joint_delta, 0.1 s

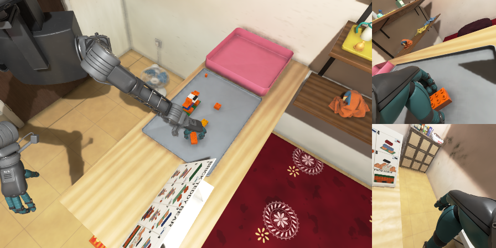R joints 97 15 -83 80 -119 84 -116, 636 10 1011, 0 0 -100, 100 0 0, 96, tips 15 -12 123, 21 106 124, 4 106 125, -13 107 122. L joints 122 4 136 105 27 5 -147, 416 632 807, -1 1 -100, -11 -99 0, 51, tips 15 -14 124, 24 -80 125, 6 -80 125, -10 -40 66. Torso joints 229. Base. Camera 950 424 1781, -53 16 -83, 21 98 5

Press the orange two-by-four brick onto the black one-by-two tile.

L500500500500500500500481t500488500i500512500m500512500r500500501
